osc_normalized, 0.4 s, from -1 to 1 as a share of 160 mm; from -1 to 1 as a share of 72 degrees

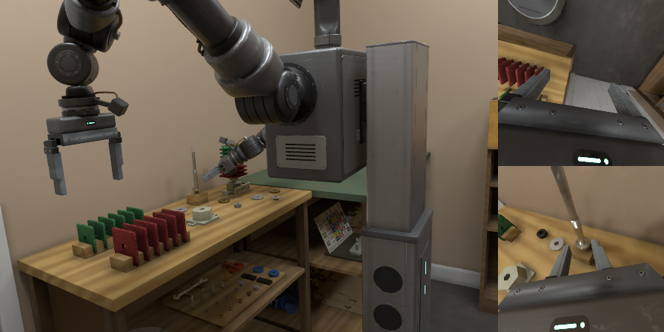R 640 -213 102, 72 48 -50, 55 -83 0, 38. L 327 487 273, 0 0 -100, 0 100 0, 110. Base. Camera -313 910 418, 55 -82 -19, -84 -55 -6

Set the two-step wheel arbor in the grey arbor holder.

[0.147, 0.093, -0.053, 0.000, 0.000, 0.000, 0.30, 0.000, 0.000, 0.000, 0.000, 0.000, 0.000, -1.00, 0.000, 0.000, 0.001]
